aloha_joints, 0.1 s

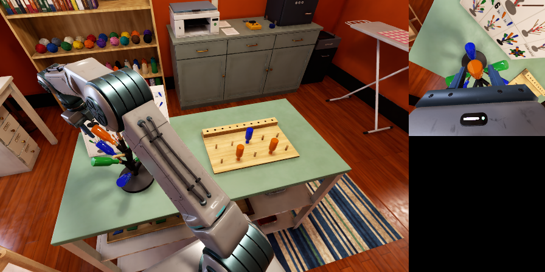R joints -20 45 4 64 -12 72 -5, 650 209 274, 5 -14 -99, 52 -84 15, 52. Torso joints 554. Base. Head -28 46. Camera -22 112 789, 62 -33 -71, -47 -88 0
[-0.348, 0.786, 0.073, 1.124, -0.208, 1.256, -0.087, 0.47, 0.554, 0.000, 0.000, 0.000, -0.493, 0.802]

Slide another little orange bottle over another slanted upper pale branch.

[-0.356, 0.799, 0.075, 1.021, -0.205, 1.344, -0.097, 0.47, 0.554, 0.000, 0.000, 0.000, -0.492, 0.802]
